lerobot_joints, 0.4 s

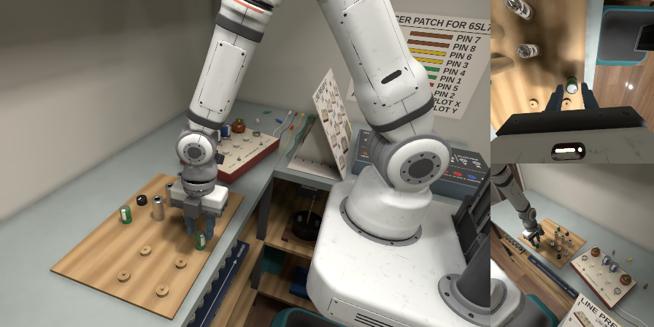R joints -21 29 132 0 19 105, 419 136 59, 0 0 -100, -99 -11 0, 35. Torso joints 521. Base. Camera 174 556 537, 29 -80 -52, -93 -37 6
{"j1.pos": -20.8, "j2.pos": 29.5, "j3.pos": 131.8, "j4.pos": 0.0, "j5.pos": 18.9, "j6.pos": 104.6, "grip.pos": 31, "t1.pos": 520.9, "forward.pos": 0.0, "left.pos": 0.0, "turn_left.pos": 0.0}

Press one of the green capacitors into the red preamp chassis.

{"j1.pos": -20.8, "j2.pos": 32.1, "j3.pos": 131.6, "j4.pos": 0.0, "j5.pos": 16.4, "j6.pos": 104.6, "grip.pos": 31, "t1.pos": 520.9, "forward.pos": 0.0, "left.pos": 0.0, "turn_left.pos": 0.0}
